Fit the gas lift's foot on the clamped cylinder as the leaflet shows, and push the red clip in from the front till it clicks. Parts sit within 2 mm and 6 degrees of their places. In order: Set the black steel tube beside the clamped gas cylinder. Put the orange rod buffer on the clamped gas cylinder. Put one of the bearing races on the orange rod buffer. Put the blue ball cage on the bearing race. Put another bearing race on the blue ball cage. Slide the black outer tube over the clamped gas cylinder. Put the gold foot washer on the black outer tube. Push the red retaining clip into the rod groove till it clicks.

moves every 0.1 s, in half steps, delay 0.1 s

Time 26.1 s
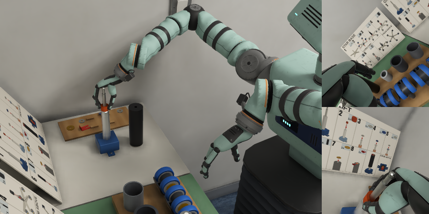C534 R457675507493595470402500520019t513523605i518554605m503554606e532619570 L539655417500600500587500550081t513510603i518411604m503411605e595588366

Rt500499500i500502500m500502500
Rt500498500i500503500m500503500
R504496499t500498500i500503500m500503500
Rt500492499i500508500m500509499
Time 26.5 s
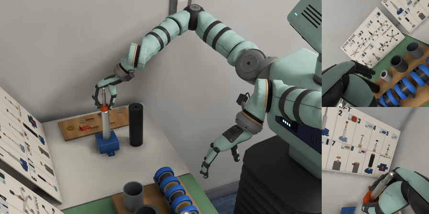C534 R457675507493595470402500520023t513520605i518556605m503557606e532619570 L539655417500600500587500550081t513510603i518411604m503411605e595588366

Rt500493499
Rt500495500i500506500m500506500
Rm500502500
hold
hold
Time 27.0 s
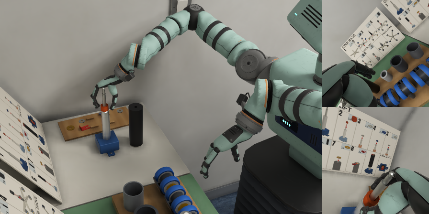C534 R457675507493595470402500520038t513514605i518564605m503565605e533619570 L539655417500600500587500550081t513510603i518411604m503411605e595588366

R502486500
R502470500
R504450499
R504432499
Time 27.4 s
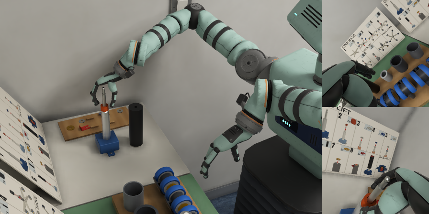C534 R457671507494595470402500520038t513514605i518564605m503565605e533618570 L539655417500600500587500550081t513510603i518411604m503411605e595588366

R504424501
R502426500
R502438498
R502454498
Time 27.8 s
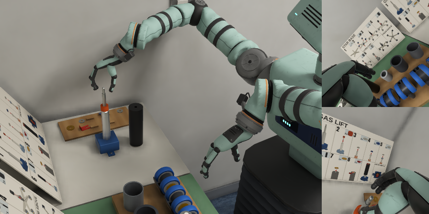C534 R457656507493595470402500520038t513514605i518564605m503565605e535615570 L540655417500600500587500550081t513510603i518411604m503411605e595588366

R502470500
hold
R504494499
hold
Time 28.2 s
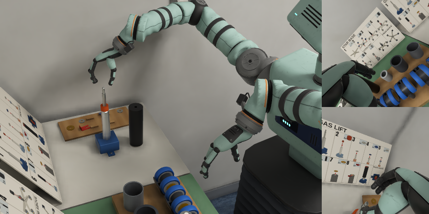C534 R457651507493595470402500520038t513514605i518564605m503565605e535614570 L539655417500600500587500550081t513510603i518411604m503411605e595588366

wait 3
Rt499498500i499504501m500496499
Rt500490501i498512502m501483489
Rt500482500i496519500m501476476
Rt500479499i496519498m501477464
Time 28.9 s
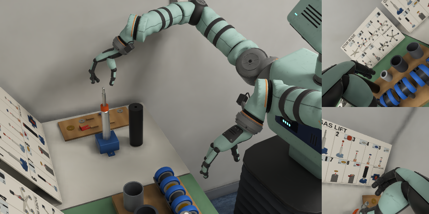C534 R457651507493595470402500520042t513508605i517573607m504554599e535614570 L539655417500600500587500550081t513510603i518411604m503411605e595588366

Rt500485498i497513497m501488469
Rt500492498m501496485
Rm501498494
Rm500500497
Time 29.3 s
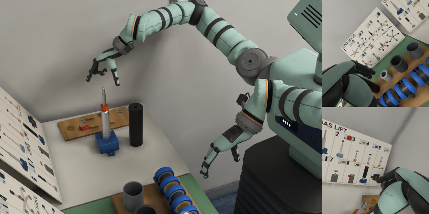C534 R457651507493595470402500520059t513490604i513589604m505537566e535614570 L539655417500600500587500550081t513510603i518411604m503411605e595588366

R504498503t500506501i500498501
R506514517502498500500t500510499i499492501
R507532533506496499500t500513494i499489497
R509550550508492499500t500513488i500489493
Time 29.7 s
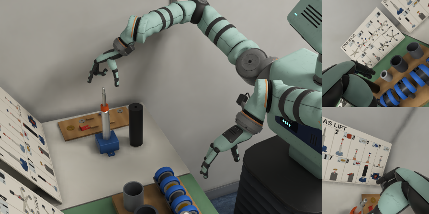C534 R457654510494596471402500519050t513498604i513583605m505537563e536613571 L539655417500600500587500550081t513510603i518411604m503411605e595588366

R510560560510490499500t500510488i500489487
R511566564512492498500t500511492i500490490
R511570566512492498500t501509496i501490493
R511570566512490500500t500501500i500501501
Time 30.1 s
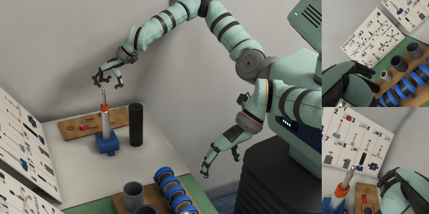C534 R459668523497598479401500513028t513512592i513568593m505537563e542608572 L540655417500600500587500550081t513510603i518411604m503411605e595588366

R511568566512490500500t500503499i501496499m500500498
R513568566512492500500i500496499m500500499
R513568566512492500500t500502499
R513568566512490498500t500504499i500494498m500500498
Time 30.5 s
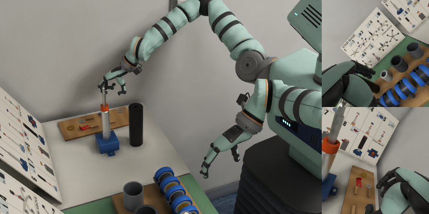C534 R461685539498599487400499505021t513516591i513563592m505537562e544607573 L539655417500600500587500550081t513510603i518411604m503411605e595588366

R511568566512490500500t500501500i500499500m500500501
R509566564512492500500i500498500m500500501
R510560558510492499500i500502501
R510546546508494501500
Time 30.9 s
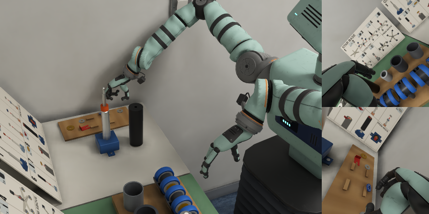C534 R462700553500600496400500498018t513517590i514560591m505537562e542610573 L539655417500600500587500550081t513510603i518411604m503411605e595588366

R508530531506496501500
R506514515504498501500
hold
hold
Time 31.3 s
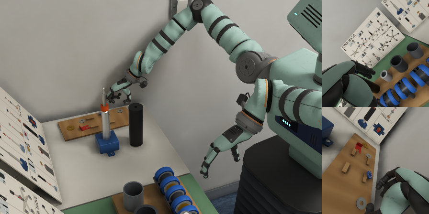C534 R463707560500600499400500495019t513517590i514562592m505537562e540614574 L539655417500600500587500550081t513510603i518411604m503411605e595588366

hold
hold
R502512498
R502530498
R504538501
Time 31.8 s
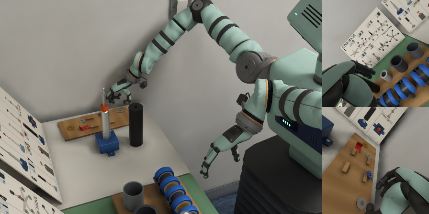C534 R463708559500600500400500495020t513517590i514562592m505537562e540615574 L540655417500600500587500550081t513510603i518411604m503411605e595588366

R504536499
R502526498
R502514498502500500500
R504504499
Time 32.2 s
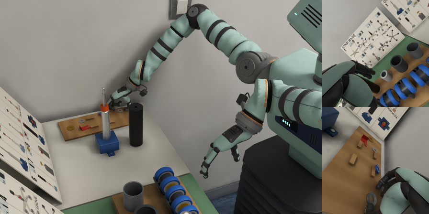C534 R463716559500600500400500495020t513517590i514562592m505537562e537620574 L539655417500600500587500550081t513510603i518411604m503411605e595588366

hold
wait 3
Rt501503500i500497500
Rt501505500i500495500
hold
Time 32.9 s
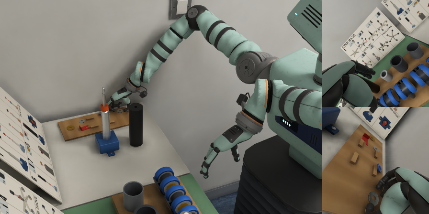C534 R463717559500600500400500495019t513517590i514562591m505537562e537621574 L539655417500600500587500550081t513510603i518411604m503411605e595588366

Ri501495500
Rt500502500i500495500
hold
Rt500502500i500496500
